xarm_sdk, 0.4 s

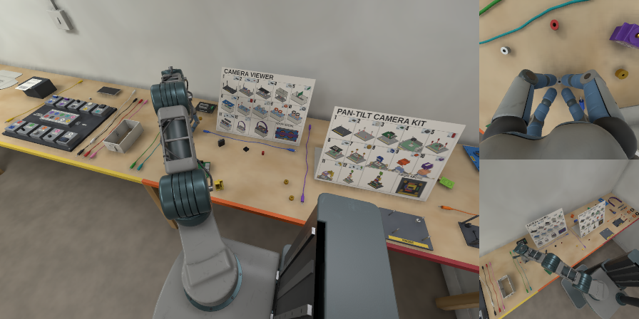R 413 -576 31, 0 1 -100, -87 -49 0, 20, tips 0 -20 157, 19 0 157, 0 20 158, -20 0 158. Base. Head -74 50. Camera -39 89 720, 17 -62 -77, -96 -27 0
arm.set_servo_cartesian([413.1, -576.3, 31.3, -179.9, 0.4, -60.4])
arm.set_gripper_position(108)
arm.move_thumb(0.0, -19.6, 157.1)
arm.move_index(19.4, 0.0, 157.2)
arm.move_middle(0.0, 19.8, 157.6)
arm.move_ring(-19.6, 0.0, 157.5)
base.move(0.0, 0.0, 0.0)
head.move(-74.4, 50.3)

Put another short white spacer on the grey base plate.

arm.set_servo_cartesian([415.1, -578.1, 16.3, -179.9, 0.1, -60.4])
arm.move_index(19.7, 0.0, 157.3)
arm.move_middle(0.0, 20.1, 157.7)
arm.move_ring(-19.9, 0.0, 157.7)
